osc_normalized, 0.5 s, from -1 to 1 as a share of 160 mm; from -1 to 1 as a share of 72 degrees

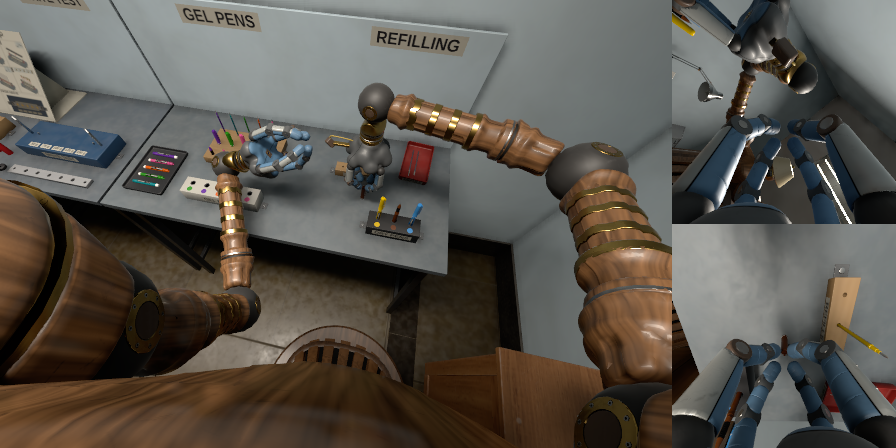R 636 41 89, 0 0 -100, 71 -71 0, 21, tips 0 -20 179, 20 0 179, 0 21 179, -20 0 179. L 559 203 292, 0 -87 50, 100 -1 -1, 22, tips 0 21 179, 21 0 179, 0 -21 178, -20 0 179. Camera 101 15 772, 47 10 -88, 22 -98 0

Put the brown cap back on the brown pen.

[0.004, 0.001, -0.150, 0.000, 0.000, 0.000, 0.79, 0.000, 0.000, 0.000, 0.000, 0.000, 0.000, 0.000, 0.000, 0.000, 0.000, 0.000, 0.000, 0.001, -0.001, 0.000, 0.000, 0.000, 0.000, 0.78, 0.000, 0.000, 0.000, 0.000, 0.000, 0.000, 0.000, 0.000, 0.000, 0.000, 0.000, 0.000]
